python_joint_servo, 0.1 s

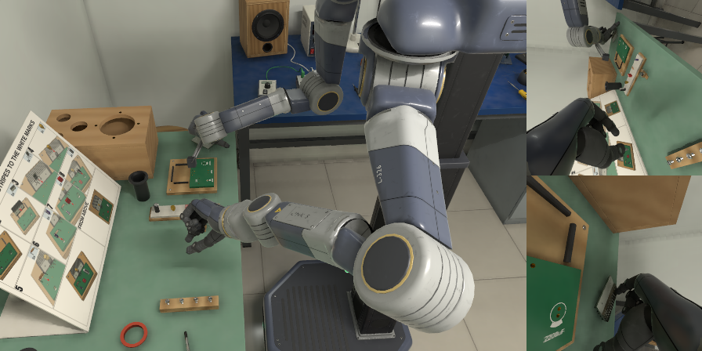R joints 0 7 -17 72 -50 -87 49, 396 -298 22, -40 -50 -77, 77 -64 1, 61, tips 15 -5 124, 15 99 125, 6 43 75, -10 40 66, -21 39 60. L joints 76 76 -138 114 -27 -16 32, 417 194 151, 67 13 -73, -18 98 1, 4, tips 15 -33 125, 16 -60 125, 6 -44 74, -10 -40 66, -21 -39 59. Torso joints 711. Base. Camera 309 741 855, -5 -72 -69, -100 6 1
right.servo_j([0.005, 0.121, -0.294, 1.250, -0.877, -1.523, 0.860])
right.gripper.move(0.061)
right.move_thumb(0.015, -0.005, 0.124)
right.move_index(0.015, 0.099, 0.125)
right.move_middle(0.006, 0.043, 0.075)
right.move_ring(-0.010, 0.040, 0.066)
right.move_little(-0.021, 0.039, 0.060)
left.servo_j([1.329, 1.326, -2.410, 1.983, -0.470, -0.274, 0.551])
left.gripper.move(0.004)
left.move_thumb(0.015, -0.033, 0.125)
left.move_index(0.016, -0.060, 0.125)
left.move_middle(0.006, -0.044, 0.074)
left.move_ring(-0.010, -0.040, 0.066)
left.move_little(-0.021, -0.039, 0.059)
torso.move(0.711)
base.move(0.000, 0.000, 0.000)

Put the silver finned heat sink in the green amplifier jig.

right.servo_j([0.010, 0.140, -0.287, 1.257, -0.860, -1.531, 0.824])
right.gripper.move(0.060)
right.move_index(0.019, 0.096, 0.126)
left.servo_j([1.330, 1.327, -2.410, 1.984, -0.470, -0.273, 0.551])
left.move_thumb(0.015, -0.032, 0.124)
left.move_index(0.015, -0.061, 0.126)
left.move_middle(0.006, -0.044, 0.073)
